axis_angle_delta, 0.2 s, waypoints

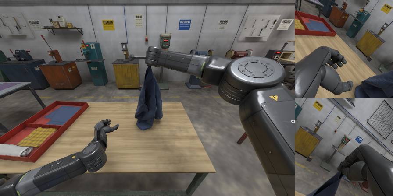R 729 -22 1337, 64 0 -77, 77 -1 64, 0, tips 11 50 122, 22 48 125, 2 54 128, -13 47 122, -28 49 109. L 475 190 1073, 81 -42 -41, -46 -89 0, 47, tips 15 -16 124, 21 -78 125, 4 -77 125, -12 -78 122, -28 -80 109. Base. Camera 82 -4 1496, 84 -1 -54, -1 -100 0

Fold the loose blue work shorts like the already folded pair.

right position: 0.1 0.1 0.0; rotation: -0.98 0.13 0.13 0.3; thumb: 1.0 3.4 -2.2; index: -0.4 -2.3 -1.2; middle: 0.3 -1.9 -1.0; ring: 0.0 0.1 0.0; little: 0.0 0.0 0.0
left position: 0.1 0.0 -0.1; rotation: -0.96 0.20 -0.20 0.2; thumb: 0.0 0.0 0.0; index: 0.0 0.0 0.0; middle: 0.0 0.1 0.0; ring: 0.0 0.0 0.0; little: 0.0 -0.1 0.0
base: 0.0 -2.0 0.0
